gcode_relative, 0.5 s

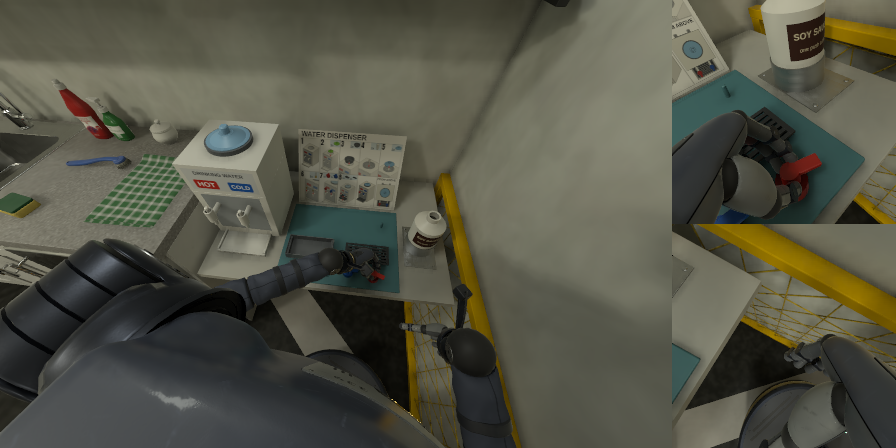R 326 -105 121, 6 58 -81, 36 -77 -53, 96, tips 15 -12 123, 21 106 124, 4 106 125, -13 107 122, -28 104 102. L 450 70 45, -2 -46 -89, -100 6 -1, 15, tips 15 -32 125, 24 -63 126, 6 -62 125, -10 -40 61, -21 -40 55. Base. Head 28 54. Camera 114 34 763, 52 28 -81, 47 -88 0

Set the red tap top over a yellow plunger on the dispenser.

T2 G91 G1 X1.3 Y0.9 Z0.0 A0.2 B0.5 C-37.2 S0.3
T2 M100 (index) -0.7 -1.2 0.4
T2 M100 (ring) 0.1 -0.9 -3.2
T2 M100 (little) -0.8 -0.6 -2.8
